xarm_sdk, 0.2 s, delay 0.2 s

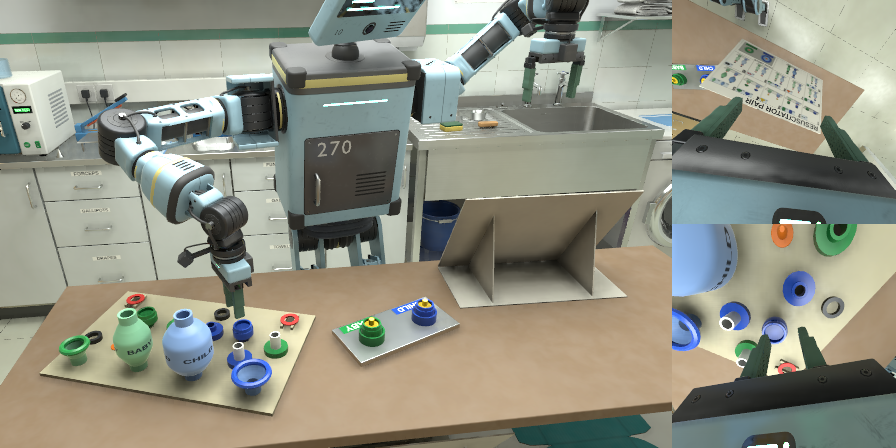R 395 -371 85, 0 0 -100, -97 -24 0, 39. L 338 391 466, 0 0 -100, 0 100 0, 110. Base. Camera 1298 -424 700, -86 27 -43, 30 95 -1
right.set_servo_cartesian([395.1, -370.7, 85.2, -180.0, 0.0, -76.0])
right.set_gripper_position(301)
left.set_servo_cartesian([338.2, 390.7, 465.6, 180.0, 0.0, -180.0])
left.set_gripper_position(850)
base.move(0.0, 0.0, 0.0)

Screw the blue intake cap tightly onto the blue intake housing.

right.set_servo_cartesian([374.0, -423.7, 66.5, -180.1, -0.5, -61.1])
left.set_servo_cartesian([338.6, 390.9, 464.4, 179.9, -0.1, -180.0])
base.move(-0.1, -0.1, 0.0)
